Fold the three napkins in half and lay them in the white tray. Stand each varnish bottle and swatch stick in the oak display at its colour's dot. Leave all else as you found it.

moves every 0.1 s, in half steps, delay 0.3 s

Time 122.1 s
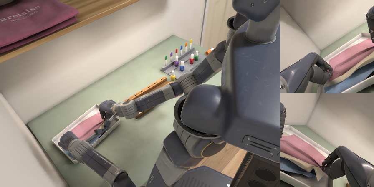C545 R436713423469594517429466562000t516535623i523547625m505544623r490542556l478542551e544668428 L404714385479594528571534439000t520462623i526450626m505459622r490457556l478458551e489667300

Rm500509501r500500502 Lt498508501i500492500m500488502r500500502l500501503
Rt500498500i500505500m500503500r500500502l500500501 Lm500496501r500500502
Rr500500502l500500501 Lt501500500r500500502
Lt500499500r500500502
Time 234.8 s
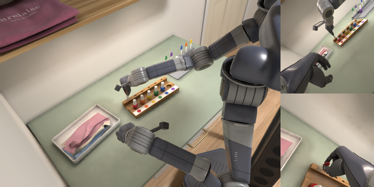C545 R466700452495600508445490583000t516538624i516557626m507545563r490543556l478542551e559652451 L478685365496600508547509412021t515472624i523435625m506435625r490460566l479461559e554664306

Rm500498505r500499504l500499503
Rm500499504r500501505l500500502
R502494500m500499504l500500502
R502490500r500500503
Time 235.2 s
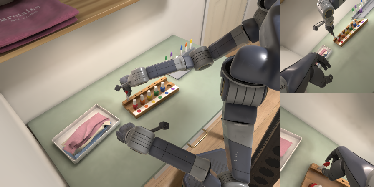C545 R466700452495599508445490583011t516528624i515566626m507544568r490541560l479539555e559652451 L478685365496600508547509412021t515472624i523435625m506435625r490460566l479461559e554664306

R502486500m500500502l501500502
R504482501r500500502
R504478501m499501502r500499501l500500502
R504474501
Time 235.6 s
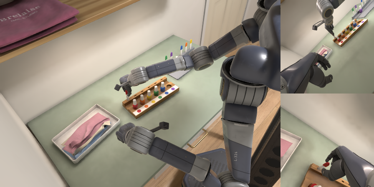C545 R466699452495599509445490583012t516528624i515566626m507543572r490541564l478539557e559652451 L478685365496600508547509412021t515472624i523435625m506435625r490460566l479461559e554664306

R502472500l500500501
R502474500
R504478501t499500500
R504484501
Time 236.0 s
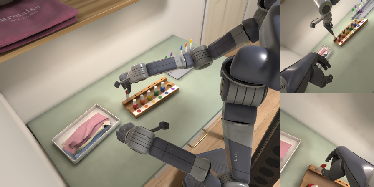C545 R466695452495599508445490583012t516528624i515566626m506543574r490540566l478539559e559651451 L478685365496600508547509412021t515472624i523435625m506435625r490460566l479461559e554664306

R502490500
hold
hold
hold
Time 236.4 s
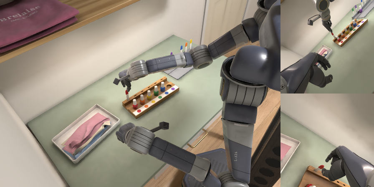C545 R466690452495599508445490583012t515528624i515566626m506543574r490540566l478539559e559650452 L478685365496600508547509412021t515472624i523435625m506435625r490460566l479461559e554664306

R510498510
R518496520
R528496532e520518531
R536496540
R545496550500498500500 L502498500
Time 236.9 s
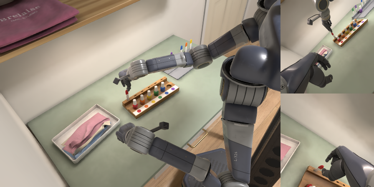C545 R466690453495599508445490583012t515528624i515566626m506543574r490540566l478539559e559651452 L478685365496600508547509412021t515472624i523435625m506435625r490460566l479461559e554664306

R549496557
R552494562498498500500
R552494562
R552494562500498500500
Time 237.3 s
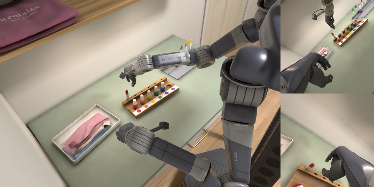C545 R474689461494599509444490582012t515528624i515566626m506543574r490540566l478539559e565656460 L478685365496600508547509412021t515472624i523435625m506435625r490460566l479461559e554664306

R551494560
R551494560e546520524
R552496562500498500500e546518522
R552496562
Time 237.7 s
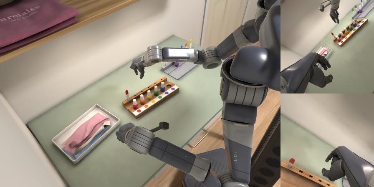C545 R485688475494600508443490582012t515528624i515566626m506543574r490540566l478539559e577664467 L478685365496600508547509412021t515472624i523435625m506435625r490460566l479461559e554664306

R552498562500498500500
R551500560
R551502560
R552502562500498500500
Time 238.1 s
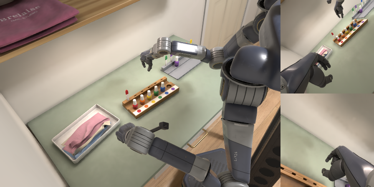C545 R495687489494600508442490581012t515528624i515566626m506543574r490540566l478539559e587668471 L478685365496600508547509412021t515472624i523435625m506435625r490460566l479461559e554664306

R552502562
R551502560500498500500
R553502560
R552502562500498500500e531504507
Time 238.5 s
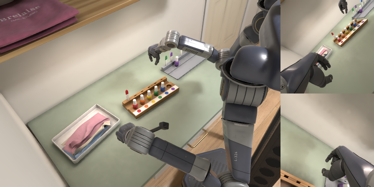C545 R506688502494600507441490580012t515528624i515566626m506543574r490540566l478539559e597672471 L478685365496600508547509412021t515472624i523435625m506435625r490460566l479461559e554664306

R550504562
R547516557
R541528548500498500500
R525540528
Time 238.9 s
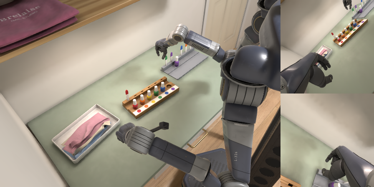C545 R517688516494600507440491579012t515528624i515566626m506543574r490540566l478539559e605674471 L478685365496600508547509412021t515472624i523435625m506435625r490460566l479461559e554664306

R510548508
R502542498
R500528498
R502514498
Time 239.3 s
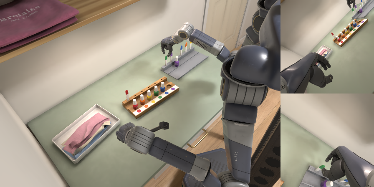C545 R525694526494600507439491579012t515528624i515566626m506543574r490540566l478539559e610675469 L478685365496600507547509412021t515472624i523435625m506435625r490460566l479461559e554664306

R502504498
hold
hold
hold
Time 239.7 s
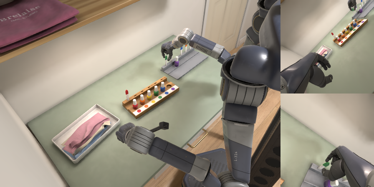C545 R525701526494600507439491579012t515528624i515566626m506543574r490540566l478539559e611677467 L478685365496600507547509412021t515472624i523435625m506435625r490460566l479461559e554664306

hold
R500500500
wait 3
Rt500504500i500494500
hold
Rt500504500i500494499
Rt500504500i500494500
Ri500495500
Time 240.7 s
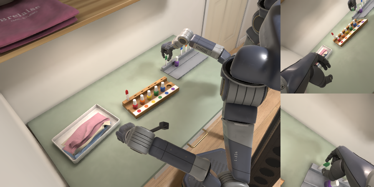C545 R525701526494600507439491579011t515528624i515565626m506543574r490540566l478539559e611677467 L478685365496600507547509412021t515472624i523435625m506435625r490460566l479461559e554664306

Rt500504500i501495500
Rt500504500i501494499
Rt500504500i501495500
Rt500504500i500499500
